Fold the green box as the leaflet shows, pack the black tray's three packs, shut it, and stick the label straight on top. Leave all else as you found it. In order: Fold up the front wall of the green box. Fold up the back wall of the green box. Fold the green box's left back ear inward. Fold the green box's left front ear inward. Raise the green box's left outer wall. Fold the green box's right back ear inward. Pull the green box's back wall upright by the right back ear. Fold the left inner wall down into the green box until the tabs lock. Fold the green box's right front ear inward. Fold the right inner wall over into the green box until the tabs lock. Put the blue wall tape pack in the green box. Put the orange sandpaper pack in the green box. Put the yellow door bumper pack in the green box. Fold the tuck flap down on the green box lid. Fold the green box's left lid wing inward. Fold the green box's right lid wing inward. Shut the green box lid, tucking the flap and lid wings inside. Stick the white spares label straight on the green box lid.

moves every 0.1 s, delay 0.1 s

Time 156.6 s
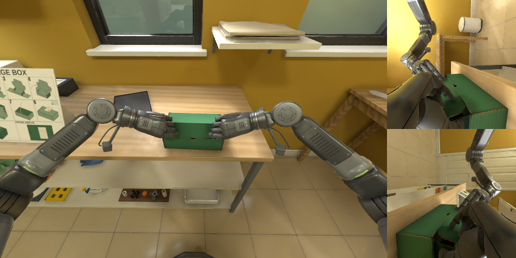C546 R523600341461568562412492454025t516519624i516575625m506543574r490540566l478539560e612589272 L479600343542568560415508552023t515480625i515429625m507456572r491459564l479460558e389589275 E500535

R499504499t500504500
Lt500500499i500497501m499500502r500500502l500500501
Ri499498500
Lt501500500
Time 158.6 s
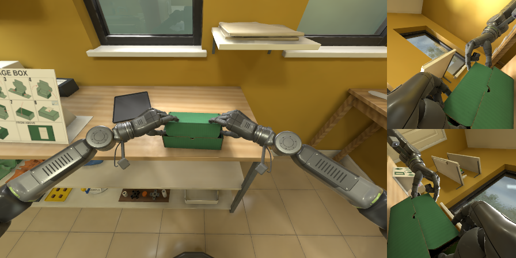C545 R523595346447559561432427511034t514512625i515579625m506543572r490540565l479539559e618594260 L479596348556562555432572487037t516490625i514419625m506456573r490459565l478460559e382593264 E500535

R497501500496502485500t500507499m500500497r500500497 L503500501497498515500m500500497r500500497
R497501500496502485500t500505500i500497500m500500497r500500497l500500498 L503500500497498515500t501495499i501504500m500500497r500500497l501499498
R497502500498501481500l500500498 L503501499499500519500t501497499i501501500m500500497l501499498
R497504498502498472500t500502500i500499500r499501499l500501498e490485518 L502504498503503528500t501498500m500500499r500499498
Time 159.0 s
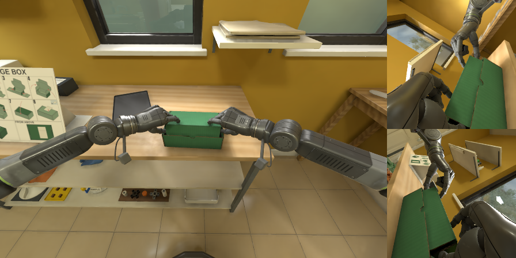C546 R522596345466573560417447517030t514514625i515576625m506544568r491540561l479539556e621575267 L480596347538576553417553483033t515487624i515423625m506456568r490460561l479460555e380576271 E500535

R497504497506496466500t500502500m500500501l500501500e487480522 L502505497507506535500t501500500i500499500m500500501r500499500
R497505496508496466500t501503500i500498500m500500502r500500501l500500501 L501506497510506535500t498500500i500498500m500500502r500500501l500501501
R498507496509496469500t501499500i500503500m500500506r500499505l500499504 L501508496511504531500m500500502r500500502l500501502
R498508496510497472500t501495500i500508500 L501509496511503528500t497500500i501503500m500500502r500500502
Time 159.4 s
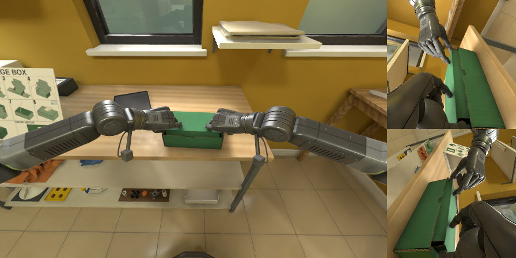C546 R522599345493576565402483510028t514517625i515575625m506544569r490541562l479540556e617569274 L479599347509579560402517493033t517486624i514420625m506456569r490459561l479460555e384570277 E500535

R498507497510497477500i500508500r500500503 L502507497511503524500t499502500i500499500m500500505r500500504l500501504
R499505497508498482500i500504500r500500501 L502505497509502518500i501498500r500501503l501501503
R499503498505499489500 L501503498506501511500i501497501r500500502l500500502
R499500498502500495500 Li501497501r500500501l500500501
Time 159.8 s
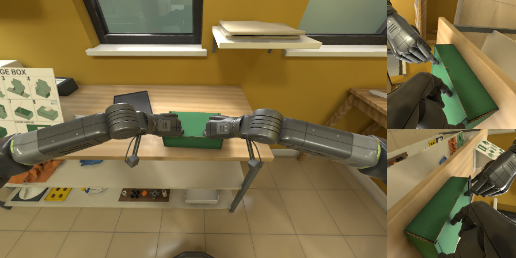C546 R523601344513566574401513506036t515512625i515583625m506544574r490540566l478539559e612567280 L479601346488569571401487496035t515488624i514419625m506456574r490460565l479461559e390567283 E500535

L500501499500501502500t500501500
hold
hold
Li502497500
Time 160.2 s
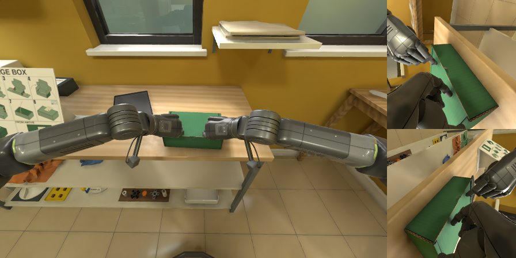C546 R522601344514566574401514506036t515512625i514582625m506544574r490540566l478539559e611567280 L479601346488568572401486497036t515488624i514419626m506456574r490460566l478461560e390567283 E500535

R500494499e499501498 L500496499500500500500e502503498
R500485499501500500500e497500495 L500487499e504502496
R500474499e496496493 L501476498e506497494
R500470498e495492493 L501469498i499501500e507492494
R500472498e494489494 L500471498i499502500e507489494
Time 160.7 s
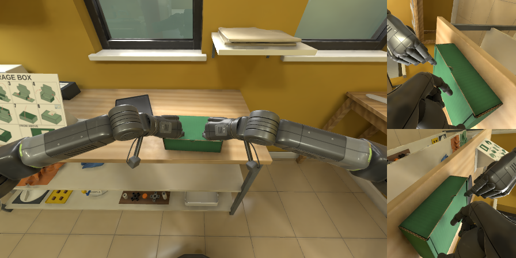C544 R523601347514565575401514506036t515512625i515582625m506544574r490540566l478539559e611571281 L479601349488568572401486497038t515489624i516416625m506456574r490460566l478461560e391572284 E500535

R500476499e494489494 L500476500e506488494
R500479501e494490494 L500480500e506489494
R500484501499500500500e494492494 L500484500e506492493
Re494498494 Le506498494
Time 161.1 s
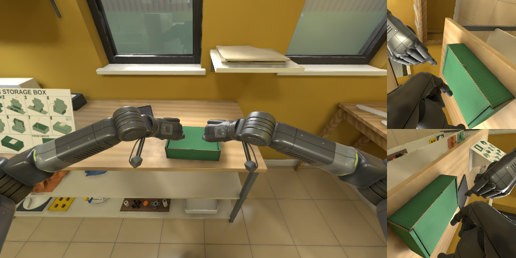C541 R523602353514565575401514506036t515512625i515582625m506544574r490540566l478539559e608578285 L479602355488569572401486497037t515489624i515418626m506456574r490460566l478461560e394579287 E500535

hold
L500501500
hold
hold
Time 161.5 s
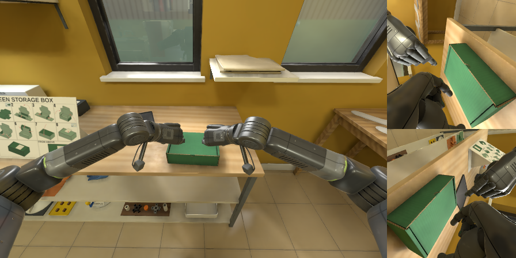C541 R523605355514566574401514506036t515512625i515582625m506544574r490540566l478539559e607582286 L479606357488569572401486497037t515489624i515418626m506456574r490460566l478461560e395583288 E500535

hold
R511494495494504505500t500505500i500496500 L481482502499489489500t500496500i500504500
R522491491488509510500t500510500i500490500 L463467506499477478500t500495500i500505500
R529489489484512512500t500512500i500488500 L452458509499471472500i500505500
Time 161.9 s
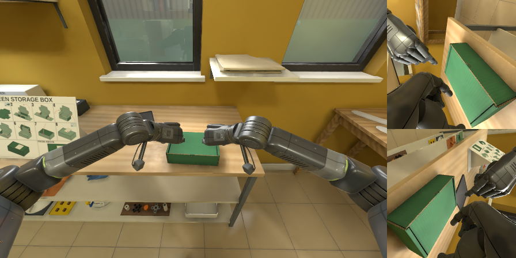C541 R524605355513568572401512507035t515512625i515582625m506544574r490540566l478539559e608582285 L477604357488570571401490493036t515488624i515418626m506456574r490460566l478461560e393583287 E500535

R528490489484511512500t500505499i500496499 L453459508500471472500t500501500i500501500
R529489491484511513500t500499500i500499500 L452459510500471472500t500496500i500505500m500500499l501500499
R529490491484512513500t500499500i500499500 L453460510499471472500t500499500i500502500m499500500l501500500
R529490490484512513500t501506499i501492499m500500499 L453460510499471472500t500497500i500504500m499500500
